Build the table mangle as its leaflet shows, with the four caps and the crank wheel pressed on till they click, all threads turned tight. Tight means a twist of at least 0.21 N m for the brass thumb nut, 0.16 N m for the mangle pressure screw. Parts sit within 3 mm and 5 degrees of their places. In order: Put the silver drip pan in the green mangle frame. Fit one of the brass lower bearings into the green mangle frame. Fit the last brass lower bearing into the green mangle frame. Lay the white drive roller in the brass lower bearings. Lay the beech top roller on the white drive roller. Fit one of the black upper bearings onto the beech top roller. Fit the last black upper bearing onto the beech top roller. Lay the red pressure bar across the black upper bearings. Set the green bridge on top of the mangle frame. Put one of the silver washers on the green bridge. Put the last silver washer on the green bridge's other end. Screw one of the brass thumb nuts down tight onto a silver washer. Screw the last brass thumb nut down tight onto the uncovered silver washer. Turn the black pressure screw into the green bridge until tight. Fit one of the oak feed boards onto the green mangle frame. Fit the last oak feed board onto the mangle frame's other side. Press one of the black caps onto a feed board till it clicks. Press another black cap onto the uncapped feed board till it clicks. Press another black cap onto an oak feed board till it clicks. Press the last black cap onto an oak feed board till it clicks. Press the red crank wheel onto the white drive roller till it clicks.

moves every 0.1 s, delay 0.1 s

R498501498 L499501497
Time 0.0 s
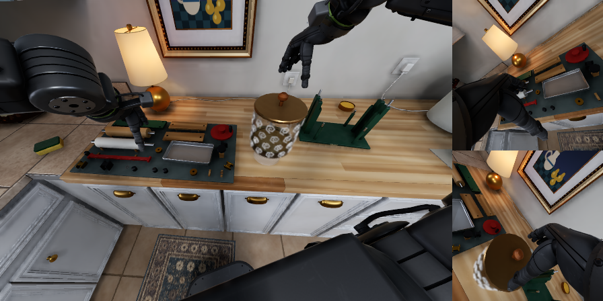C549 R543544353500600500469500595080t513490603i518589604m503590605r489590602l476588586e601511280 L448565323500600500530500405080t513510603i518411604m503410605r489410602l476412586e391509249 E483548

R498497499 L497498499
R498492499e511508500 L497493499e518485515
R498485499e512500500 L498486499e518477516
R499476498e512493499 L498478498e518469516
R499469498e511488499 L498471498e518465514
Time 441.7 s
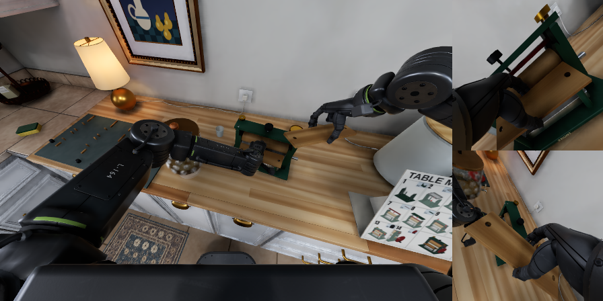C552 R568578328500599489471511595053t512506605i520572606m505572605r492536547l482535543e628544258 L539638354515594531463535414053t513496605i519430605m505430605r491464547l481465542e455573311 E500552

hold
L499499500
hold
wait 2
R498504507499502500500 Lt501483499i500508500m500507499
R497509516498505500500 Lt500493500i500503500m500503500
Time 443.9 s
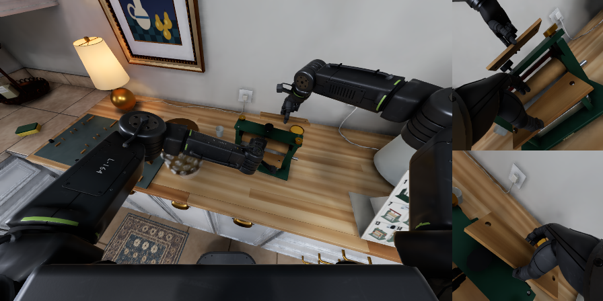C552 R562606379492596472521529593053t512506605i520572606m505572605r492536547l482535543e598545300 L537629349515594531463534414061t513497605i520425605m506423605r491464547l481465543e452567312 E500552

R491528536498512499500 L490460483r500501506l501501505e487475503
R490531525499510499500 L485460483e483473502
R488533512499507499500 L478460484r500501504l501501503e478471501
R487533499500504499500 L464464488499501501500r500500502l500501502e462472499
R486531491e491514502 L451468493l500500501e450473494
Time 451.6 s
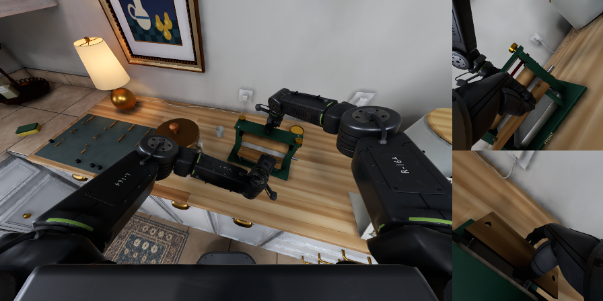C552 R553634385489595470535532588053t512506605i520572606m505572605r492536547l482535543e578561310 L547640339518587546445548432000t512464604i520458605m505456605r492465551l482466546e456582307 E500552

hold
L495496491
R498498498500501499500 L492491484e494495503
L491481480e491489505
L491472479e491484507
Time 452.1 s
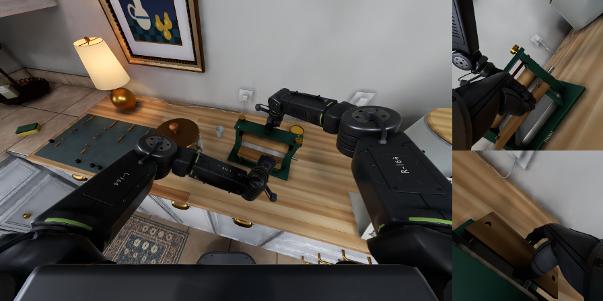C552 R552634385490595470536532588053t512506605i520572606m505572605r492536547l482535543e577561310 L545638336518587546445548432000t512464604i520458605m505456605r492465551l482466546e455582307 E500552

L490463481e489480508
R499499498 L487459483499500500500e486477508
L478457487497500501500e477473508
L465459492494500502500e465468507
L454461496492499503500e455466504
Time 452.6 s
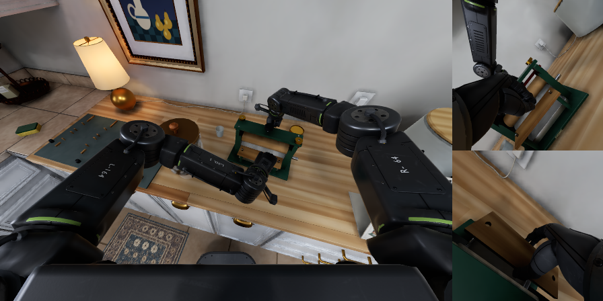C552 R552634385490595470536532588053t512506605i520572606m505572605r492536547l482535543e577561310 L540623329518588545444546431000t512464604i520458605m505456605r492465551l482466546e449573311 E500552

L446463498491499504500e447463500
L443464499490499504500e443461495
L441465499490499504500e439461489
Re497503501 L442465500490499504500e440460483
L442466500490499504500e442459477
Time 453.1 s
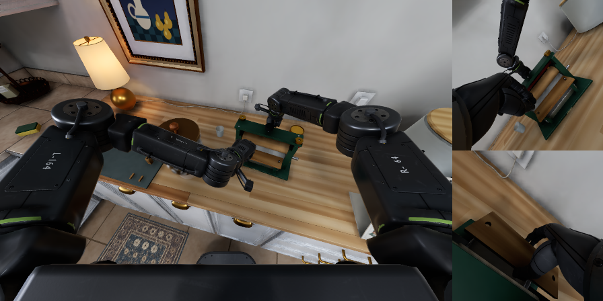C552 R552634385490595470536531588053t512506605i520572606m505572605r492536547l482535543e577561310 L517608329513594533443534425000t512464604i520458605m505456605r492465551l482466546e428558310 E500552

L442466500489499504500e442461470
L442466499489499504500e445465465
L442465499489499504500e446467459
L442465500489499504500e449470455
L442466500489499504500e455475453
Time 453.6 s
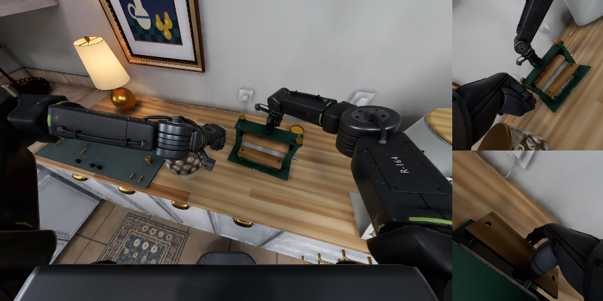C552 R552634385490595470536531588053t512506605i520572606m505572605r492536547l482535543e578561310 L493594328507598519443520420000t512464604i520458605m505456605r492465551l482466546e404542297 E500552

L443466500489499504500
L445466500490499504500
L448468500491499504500
L457474499492500503500
L468480499493500502500
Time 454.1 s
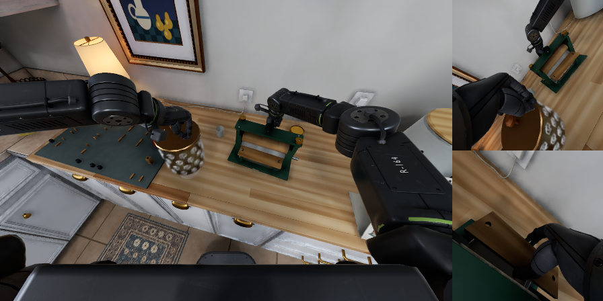C552 R553634385490595470536531588053t512506605i520572606m505572605r492536547l482535543e578562311 L470581328502600505443505418000t512464604i520458605m505456605r492465551l482466546e387535278 E500552

L481487499
hold
hold
hold
hold
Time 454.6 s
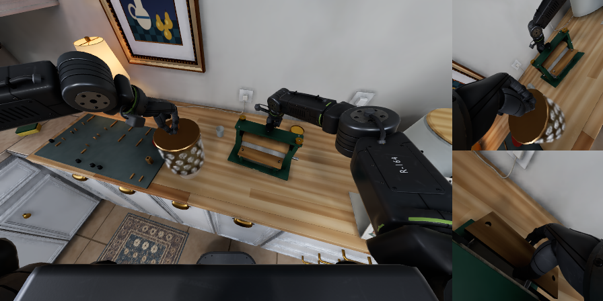C552 R553634385490595470536531588053t512506605i520572606m505572605r492536547l482535543e578562310 L463577328501600500443500418000t512464604i520458605m505456605r492465551l482466546e384536272 E500552

hold
hold
L501500499
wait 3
R502503496499500502500 L501499498
R504506494498500503500
R504506494
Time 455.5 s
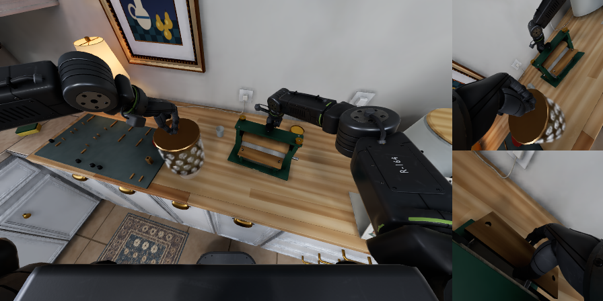C552 R553634385490595470536532588053t512506605i520572606m505572605r492536547l482535543e578562310 L463577328501600500443500418000t512464604i520458605m505456605r492465551l482466546e384536272 E500552

hold
hold
hold
hold
R500501498500499500500
R501503498
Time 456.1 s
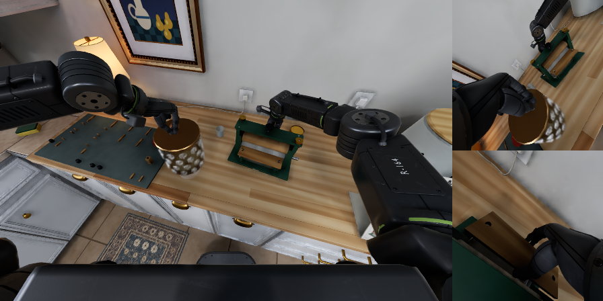C552 R553636384488594468536534587053t512506605i520572606m505572605r492536547l482535543e579563310 L463577328501600500443500418000t512464604i520458605m505456605r492465551l482466546e384536272 E500552

R501505498500499499500
R500505498
R500505498
R500505498
hold
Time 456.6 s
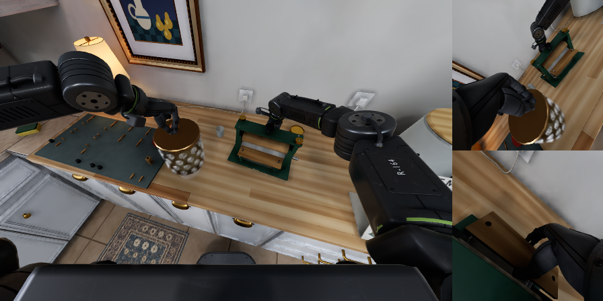C552 R553638384489594468535534587053t513506605i520572606m505572605r492536547l482535543e578564310 L463577328501600500443500418000t512464604i520458605m505456605r492465551l482466546e384536272 E500552

hold
hold
hold
Rt500509500i500496500m500496500 L492498507500499499500
Rt500499500i500499500m500499500 L483497517499499498500
Ri500501500m500501500 L473496526498498497500
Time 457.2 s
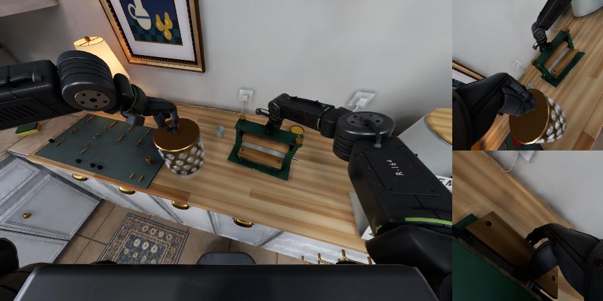C552 R553639384489594468535534587054t513506605i520572606m505572606r492536547l482535543e577565310 L462577330501600500444501417000t512464604i520458605m505456605r492465551l482466546e384536272 E500552

Rt500499500i500502500m500502500 L469496531497498496500
Rt500498500i500502500m500502500 L472496528497498496500
Rt500497500i500503500m500503500 L478496522498499497500
R501500499 L487497513
Rt500499500 L494498506
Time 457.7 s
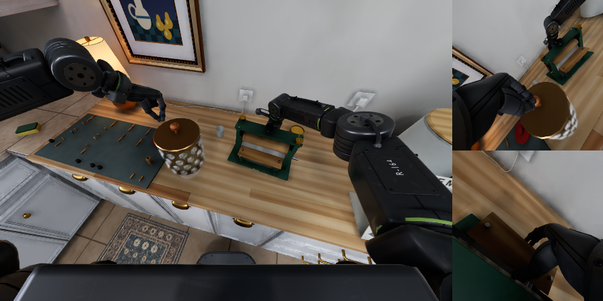C552 R554639384489594468535534587060t513503605i520576606m505576606r492536547l482535543e578565310 L451576341507600496445500416000t512464604i520458605m505456605r492465551l482466546e382539270 E500552

Rm500501500r500499503l500500502
R501498498l500498504
R501493500r500497504l500499503
R502487502r500499505l501498504
R503480505
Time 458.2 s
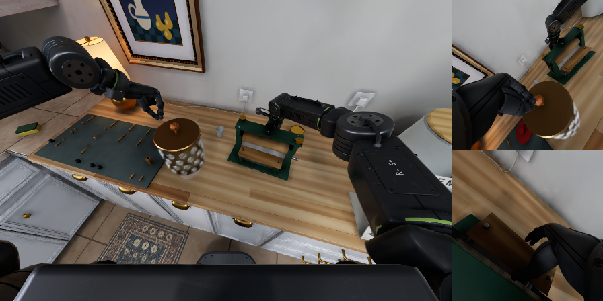C552 R554638384489594468535534587062t513502605i520577606m505577606r492534551l481534546e577565310 L450576342507600496445500416000t512464604i520458605m505456605r492465551l482466546e382539270 E500552

R505474507
R507468510r500500502l500500502
R509464513
R509462514
R508460513
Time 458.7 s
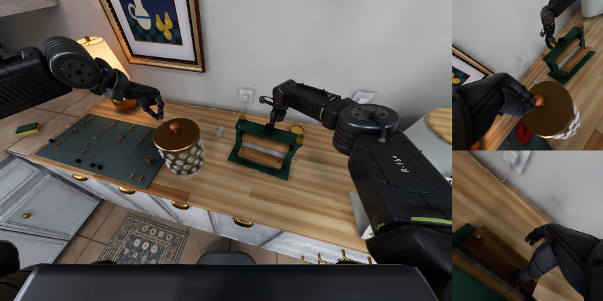C552 R556626389489594468535534587062t513502605i520577606m505577606r492534555l482533550e576561311 L450576342507600496445500416000t512464604i520458605m505456605r492465551l482466546e382539270 E500552

R508458506502497500500e499480503
R508456496503494500500e518473495 Le501497501
R507458478505489501500
R505462459506484501500
R502466445508481502500
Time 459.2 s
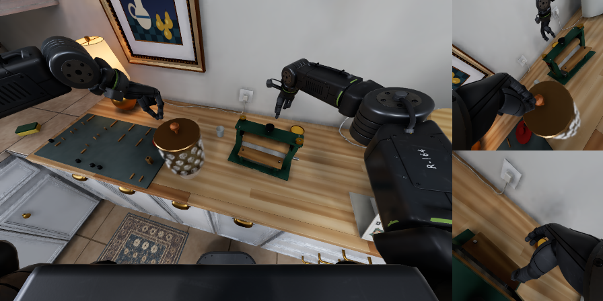C552 R559609389491595471528530591062t513502605i520577606m505577605r492534556l482533550e581551310 L450576342507600496445500416000t512464604i520458605m505456605r492465551l482466546e383538270 E500552

R501467439508479502500
R499467437508478502500e556482455
R499467437508477501500
R498468437508477501500
R499468437507477501500
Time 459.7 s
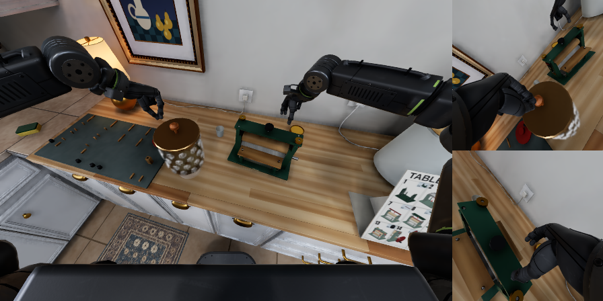C552 R559595365497598483498517598062t513502605i520577606m505577605r492534556l482533550e607541293 L450575342507600496445500416000t512464604i520458605m505456605r492465551l482466546e382538270 E500552

R500468437507478502500
R500468438507478502500
R500469439507478501500
R500470442507479501500
R500475451506482501500
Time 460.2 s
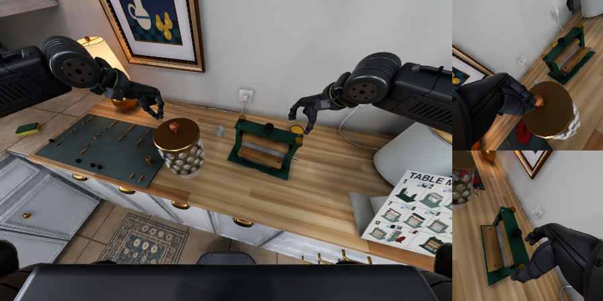C552 R560582340500600495466505594062t513502605i520577606m505577605r492534556l482533550e623542272 L450575342507600496445500416000t512464604i520458605m505456605r492465551l482466546e382538271 E500552

R500481462505486501500
R500489476
hold
R499498496500498500500
hold
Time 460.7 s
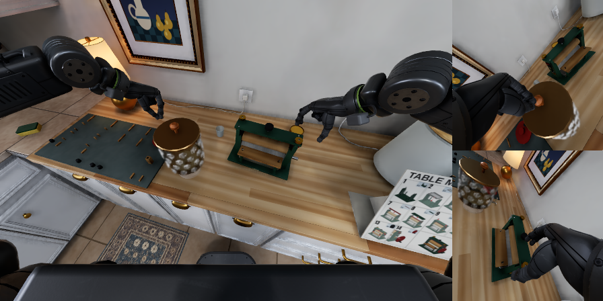C552 R560576329499600500453499588062t513502605i520577606m505577605r492534556l482533550e628545260 L450575343507600496445500416000t512464604i520458605m505456605r492465551l482466546e382538271 E500552

hold
R500499498
B500502501
B501508503
B503517507
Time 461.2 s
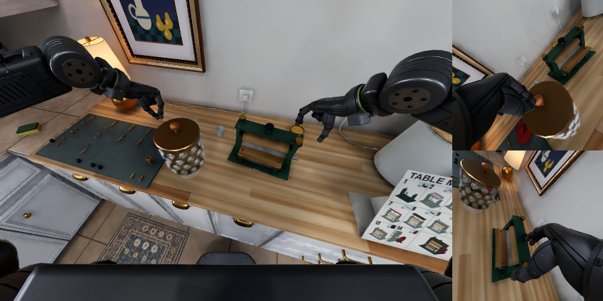C552 R560576328499600500452499588062t513502605i520577606m505577605r492534556l482533550e628545260 L450575342506600496445500416000t512464604i520458605m505456605r492465551l482466546e382538271 E500552

B505526511
B506535515
B507543519
B508550522
R498499498500500500500 B508555524
